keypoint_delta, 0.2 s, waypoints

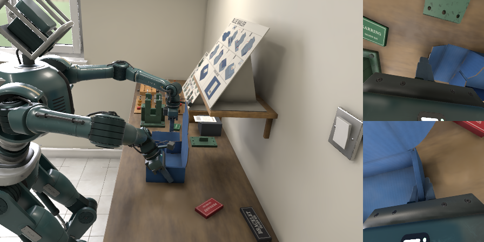R -2 666 967, 54 84 3, 5 1 -100, 9. L -9 624 1328, 0 100 2, 7 2 -100, 0. Base. Camera 1487, 3 40 92, 100 -7 0

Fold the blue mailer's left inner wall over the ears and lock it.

R498515498506496498506496507 L494501477513500481512501511 B500500500
